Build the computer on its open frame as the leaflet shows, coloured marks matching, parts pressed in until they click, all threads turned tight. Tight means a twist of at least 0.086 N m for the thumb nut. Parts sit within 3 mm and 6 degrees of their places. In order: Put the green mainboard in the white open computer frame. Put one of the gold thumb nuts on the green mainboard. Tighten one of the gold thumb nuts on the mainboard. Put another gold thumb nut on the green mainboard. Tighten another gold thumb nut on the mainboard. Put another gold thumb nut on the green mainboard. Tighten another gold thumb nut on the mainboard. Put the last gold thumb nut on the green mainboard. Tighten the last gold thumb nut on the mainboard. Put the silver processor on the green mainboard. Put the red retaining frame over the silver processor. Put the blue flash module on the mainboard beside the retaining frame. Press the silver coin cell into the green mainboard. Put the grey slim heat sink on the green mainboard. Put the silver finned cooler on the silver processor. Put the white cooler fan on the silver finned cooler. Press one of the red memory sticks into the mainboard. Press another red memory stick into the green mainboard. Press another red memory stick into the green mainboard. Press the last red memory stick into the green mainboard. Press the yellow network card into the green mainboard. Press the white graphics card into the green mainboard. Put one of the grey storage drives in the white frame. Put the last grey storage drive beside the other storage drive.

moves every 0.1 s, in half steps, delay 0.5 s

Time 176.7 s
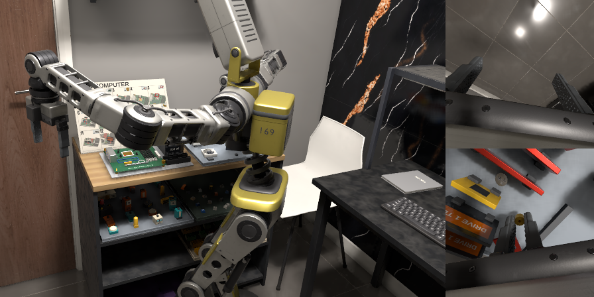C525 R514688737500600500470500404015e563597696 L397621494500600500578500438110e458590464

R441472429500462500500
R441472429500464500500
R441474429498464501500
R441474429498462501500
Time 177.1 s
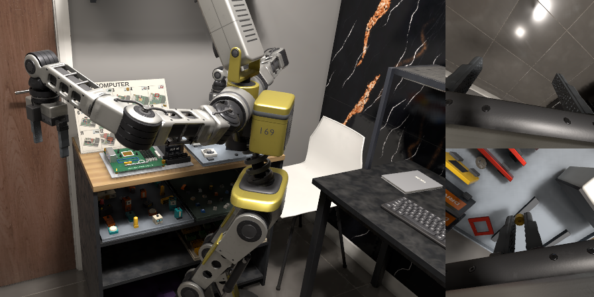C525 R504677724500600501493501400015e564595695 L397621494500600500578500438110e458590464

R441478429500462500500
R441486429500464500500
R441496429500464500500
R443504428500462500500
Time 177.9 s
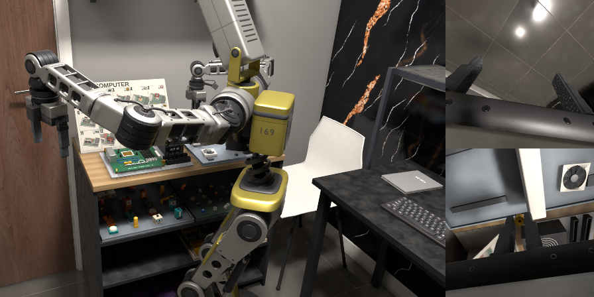C525 R480666694500600500546500411015e550607700 L397621494500600500578500438110e458590464

R441516429498464501500
R441518429498464501500
R443518428500462500500
R443516428501462502500
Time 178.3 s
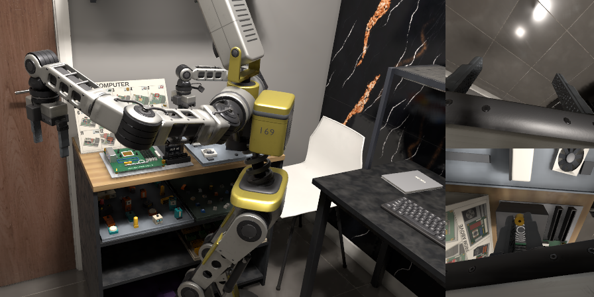C525 R465668676500600501572500430015e533617701 L397621494500600500578500438110e458589464

R441516429501464502500
R441516429500464500500
R441516429500464500500
R441516429498462501500
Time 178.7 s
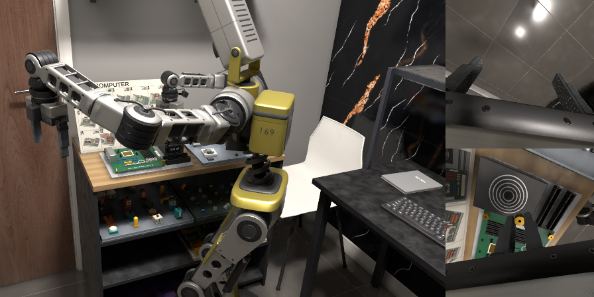C525 R454671662500600500587500450015e514625696 L397621494500600500578500438110e458590464

R441516429499462503500
R441518429501464502500
R443518428500464500500
R441516429498462501500
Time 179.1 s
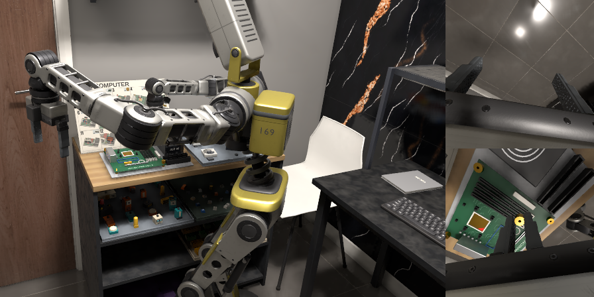C525 R440676644500600501598500480015e497630687 L397621494500600500578500438110e458590464

R442518431499464503500
R446520433501466502500
R457524446501472502500
R470524464499480503500
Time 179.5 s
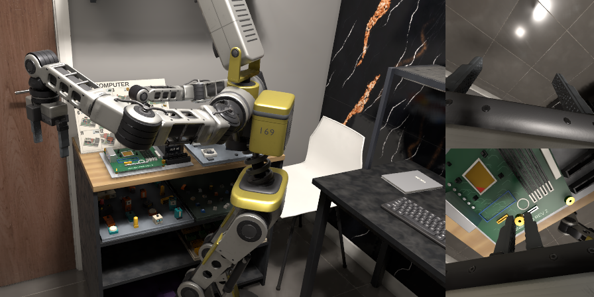C525 R427680629500600501600500509015e482632674 L397621494500600500578500438110e458590464

R485514483498490501500
hold
hold
R500500500
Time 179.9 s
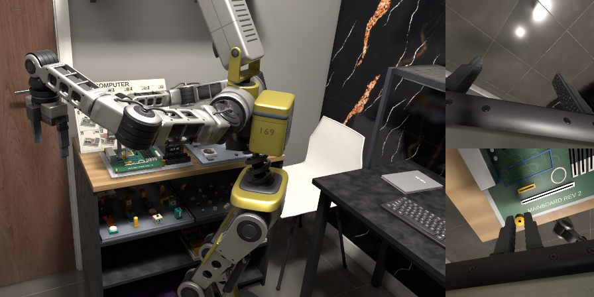C525 R414684613500600501593499536015e471631657 L397621494500600500578500438110e458590464

Re496492502
Re494478505
Re491464509
Re490462507
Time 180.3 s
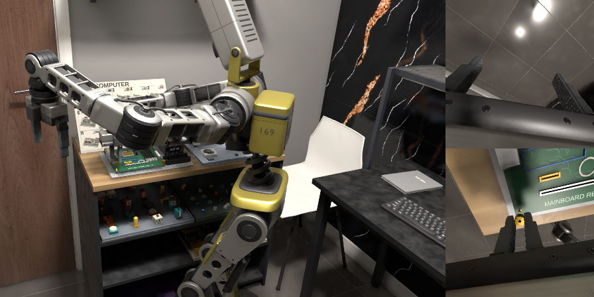C525 R410687608500600500589500545015e468631651 L397621494500600500578500438110e458590464

Re491464505
Re493464504
Re491464500
hold
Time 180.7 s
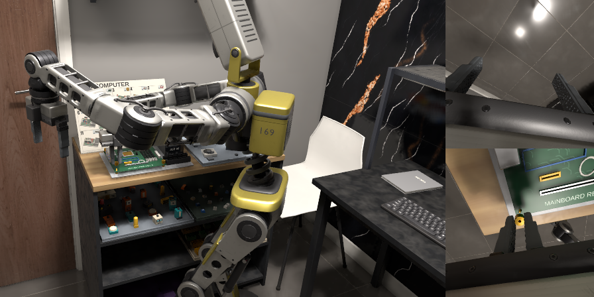C525 R410687608500600500589500545015e468629651 L397621494500600500578500438110e458590464

hold
R500502500
R500508500
R500514500
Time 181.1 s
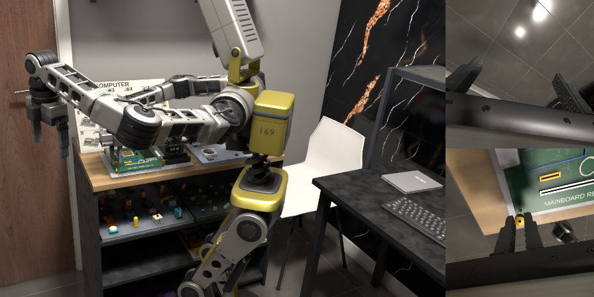C525 R410687608500600500590500545015e466621652 L397621494500600500578500438110e458589464

R500514500
R500512500
R500510500
R500510500
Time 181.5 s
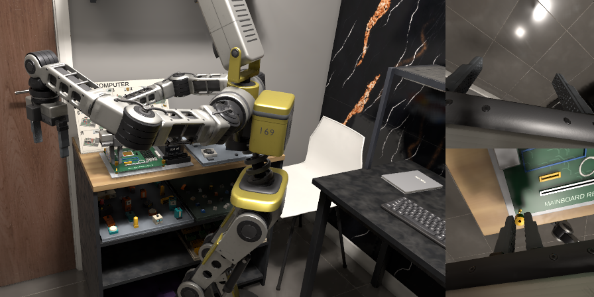C525 R410687608500600500590500545015e465618652 L397621494500600500578500438110e458590464

hold
R500502500
hold
hold
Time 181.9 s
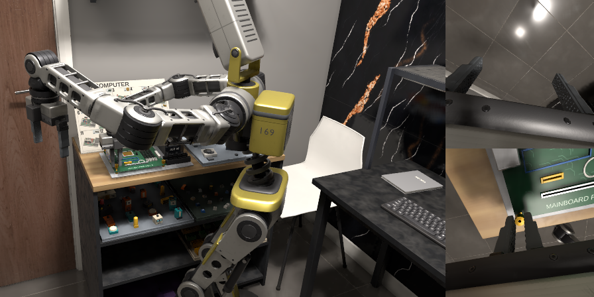C525 R410690608500600500589500545015e466620652 L397621494500600500578500438110e458590464

R500502500
R500504500
R500506500
R500506500500506500500
R500504500500542500500
R500504500500580500500e499500498
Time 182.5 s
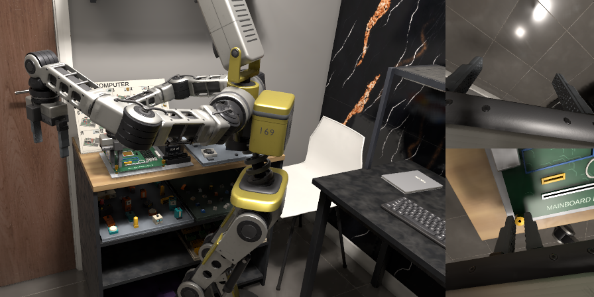C525 R410691608500600500589500545015e466621652 L397621494500600500578500438110e458590464

R500504500500598500500
R500504500500600500500
R500504500500600500500
R500504500500602500500e499502498
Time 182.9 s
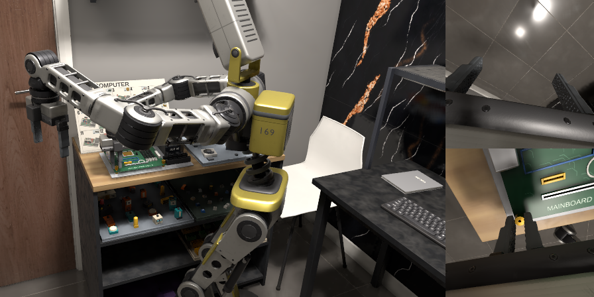C525 R410692608500600500592500539015e466621651 L397621494500600500578500438110e458590464

R500504500498602501500
R500504500498600501500
R500504500500600500500
R500504500499602498500e498502496
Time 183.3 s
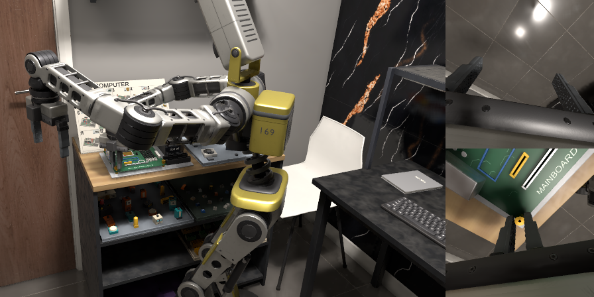C525 R410692608500600500595500469015e466622651 L397621494500600500578500438110e458590464

R500504500499602498500
R500504500500600500500
R500504500500600500500
R500504500500602500500
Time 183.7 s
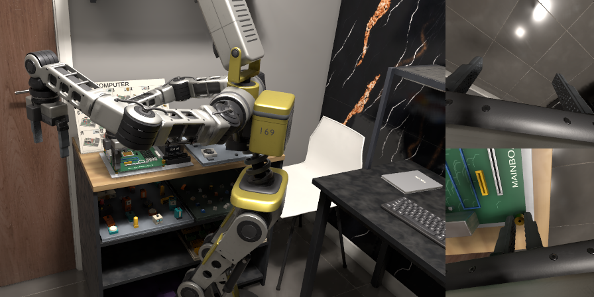C525 R410692608499600500555500417015e466623652 L397621494500600500578500438110e458590464

R500504500500602500500e500500500
R500504500500600500500
R500504500500600500500
R500504500500602500500
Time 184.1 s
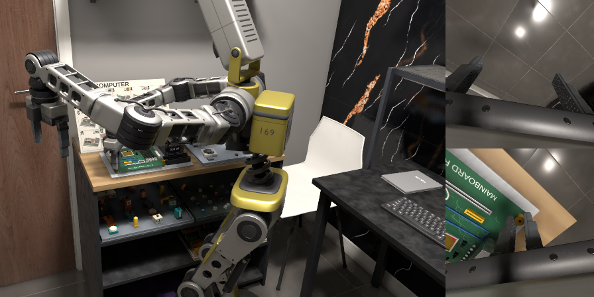C525 R410692608500600500473500404015e466624651 L397621494500600500578500438110e458590464

R500504500500602500500
R500504500500600500500e503506501
R500504500500600500500
R500504500500594500500
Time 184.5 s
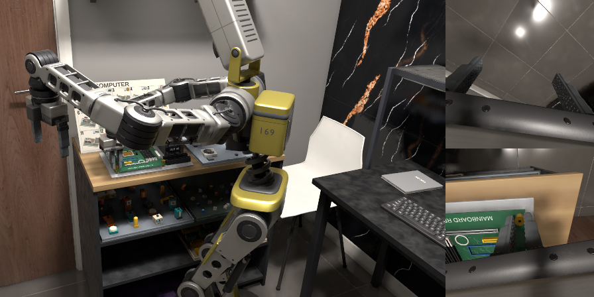C525 R410692608500600500414500449015e466624651 L397621494500600500578500438110e458590464

R500502500500558500500
R500502500500520500500
hold
hold
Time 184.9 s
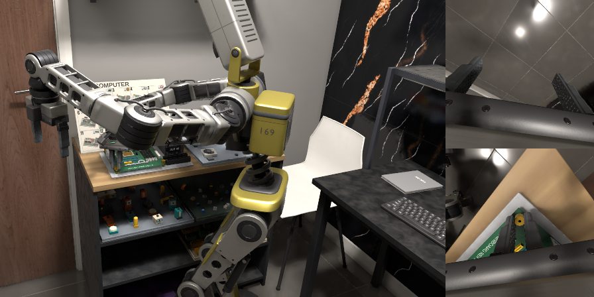C525 R410692608500600500403500522015e467626651 L397621494500600500578500438110e458590464

R500502500500500500510
R500500500500500500508
hold
R500498500500492500500
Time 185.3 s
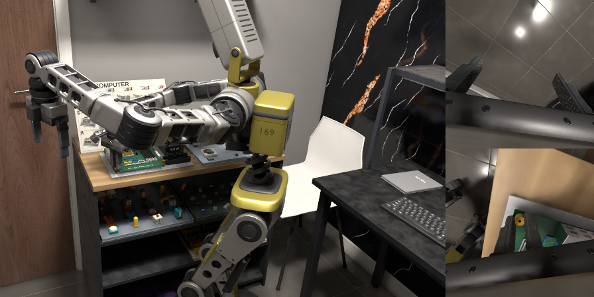C525 R410692608500600500416500555015e467628651 L397621494500600500578500438110e458590464

R500500500500454500500
R500500500500414500500e496488500
R500500500500396500500
R500498500500392500500
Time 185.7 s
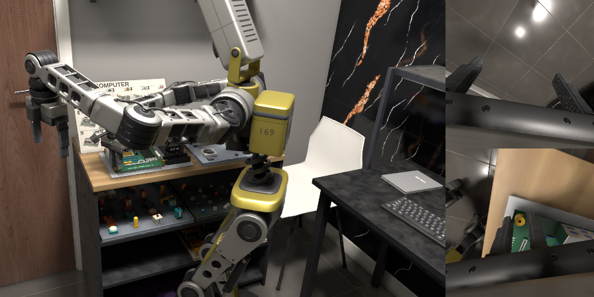C525 R410692608500600500416500555023e467628651 L397621494500600500578500438110e458590464

R500500500500392500500
R500500500500392500500e498490501
R500500500500392500500
R499500498500390500500
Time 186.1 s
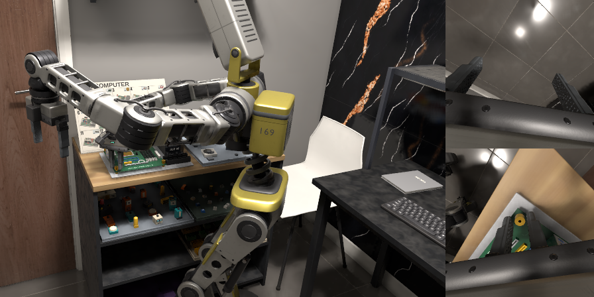C525 R410692608500600500401500514023e467626651 L397621494500600500578500438110e458590464

R500502500500390500500
R500500500500392500500e498490501
R500500500500392500500
R500500500500392500500
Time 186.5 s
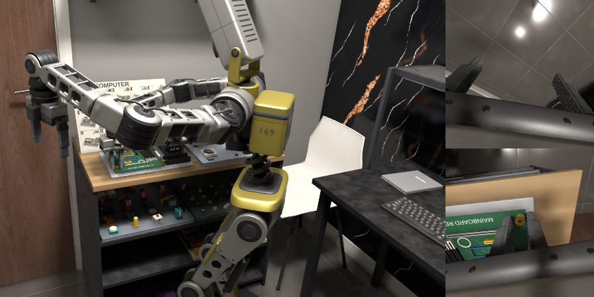C525 R410692608500600500423500437023e467625651 L397621494500600500578500438110e458590464

R500500500500392500500
R500500500500392500500e498490501
R500500500500392500500
R500500500500392500500
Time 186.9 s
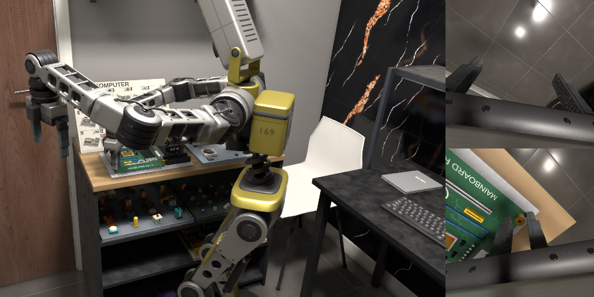C525 R410692608500600500495500400023e466624652 L397621494500600500578500438110e458589464

R500500500500390500500
R500500500500390500500e496492497
R500500500500392500500
R500500500501392502500
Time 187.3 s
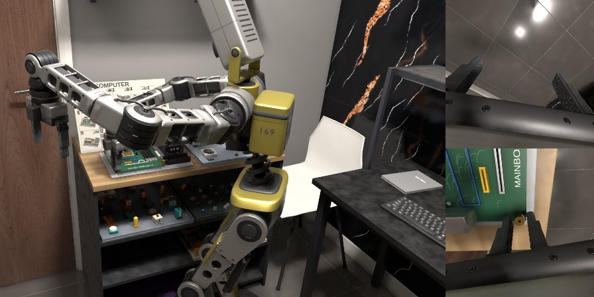C525 R410692608500600500570500428023e466622652 L397621494500600500578500438110e458590464

R500500500501392502500
R500500500500392500500
R500500500500392500500e497492499
R500500500500392500500
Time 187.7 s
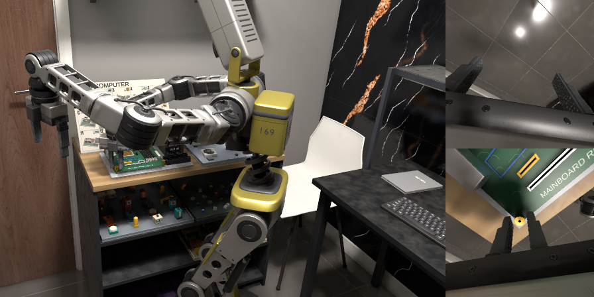C525 R410692608500600500600500503023e466621651 L397621494500600500578500438110e458590464

R500498500500390500500
R500500500500392500500
R500500500500392500500e496492497
R500500500500398500500
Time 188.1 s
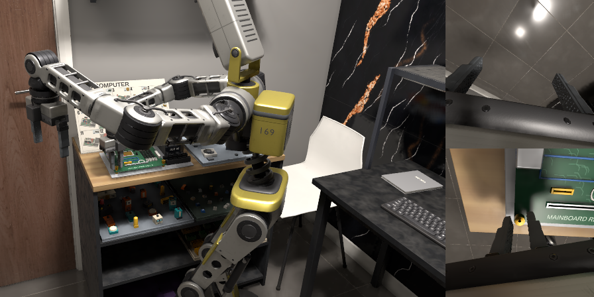C525 R410692608500600500573500568023e466621651 L397621494500600500578500438110e458590464

R500500500500438500500
R500500500500478500500
hold
R500500500
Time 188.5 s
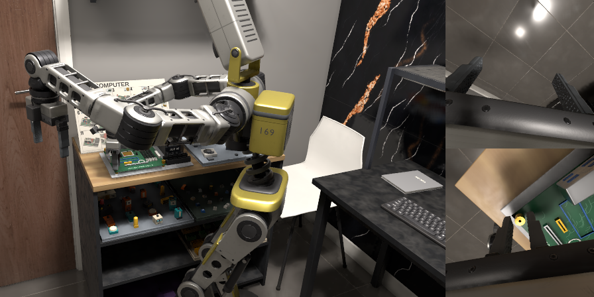C525 R410692608500600500489500599023e465620651 L397621494500600500578500438110e458590464

R500500500500502500495
hold
R500500500500500500495
hold
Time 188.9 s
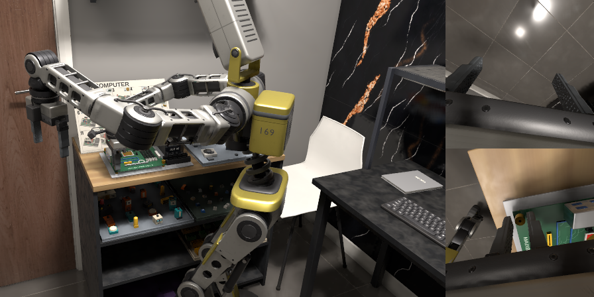C525 R410692608500600500452500587023e465620651 L397621494500600500578500438110e458590464

R500500500500500500495
hold
R500500500500508500500
R500500500500546500500
